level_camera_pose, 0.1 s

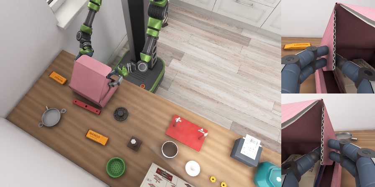R -450 1030 628, -31 3 -95, -95 1 31, 1, tips 0 -10 144, 12 8 145, -12 7 145. L -248 1033 506, -69 3 -72, -72 -1 69, 0, tips 0 9 144, 12 -7 144, -12 -8 144. Base. Camera 1965, -5 92 39, 100 5 0
R387758407469503405405501531001t500500500i500500500m500500500 L438758377431503428428499569000t500500500i500500500m500500500 B500500500

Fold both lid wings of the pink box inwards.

R390758411466503406406501534005t500497500i500503500m500503500 L438759376431504428428499569000t500490495i500511496m500504498
